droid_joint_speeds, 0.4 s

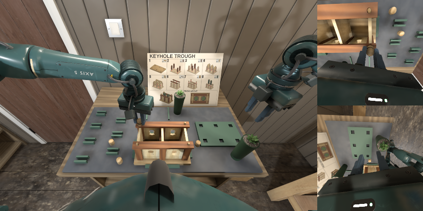R joints 97 71 -91 114 -86 94 -62, 398 -325 230, 0 0 -100, -97 -26 0, 37. L joints 102 27 -110 105 -84 73 61, 422 75 161, 0 -1 -100, 25 97 -1, 21. Torso joints 446. Base. Head 0 45. Camera 110 0 556, 71 0 -71, 0 -100 0

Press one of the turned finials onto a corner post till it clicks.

[0.00, 0.01, 0.00, 0.01, 0.00, 0.00, 0.00, 0.67, 0.04, 0.01, 0.03, 0.02, 0.04, 0.04, 0.00, 1.00, 0.000, 0.000, 0.000, 0.000, 0.00, 0.00]
